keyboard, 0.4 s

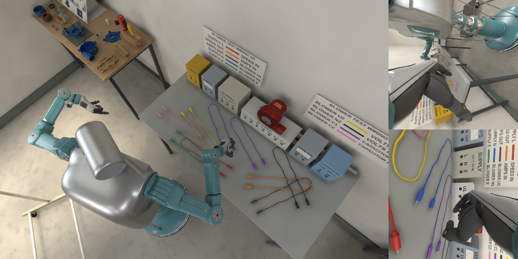R 94 1265 436, 62 77 -13, 20 0 98, 15, tips 17 25 106, 18 67 107, 6 43 74. L -716 1213 732, 48 77 42, -66 0 75, 72, tips 15 12 123, 15 -105 124, 6 -44 74. Base. Camera 1358, -10 91 41, 99 11 0

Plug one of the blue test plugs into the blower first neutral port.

R> d3 f11 w8 e23 x2 thumb 0 2 1 index -1 2 1 L> x1
